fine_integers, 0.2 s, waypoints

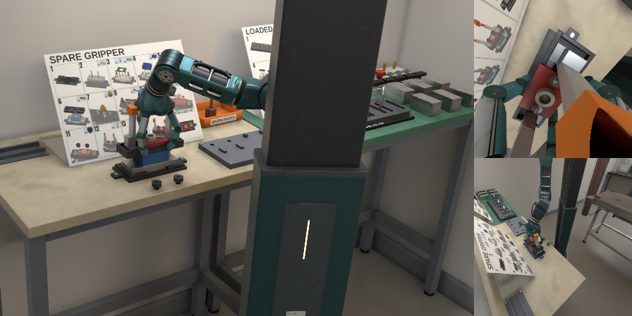R 200 335 80, 0 0 -100, -87 -49 0, 71, tips 0 -47 155, 37 21 154, -36 21 154. Base. Camera -1447 372 821, 90 -14 -42, -12 -99 8
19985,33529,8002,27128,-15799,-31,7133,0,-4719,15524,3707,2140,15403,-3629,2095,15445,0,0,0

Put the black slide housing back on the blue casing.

19974,33484,8274,27159,-15827,-5,5641,0,-2842,15125,3404,1918,15213,-3244,1854,15247,0,-1,3
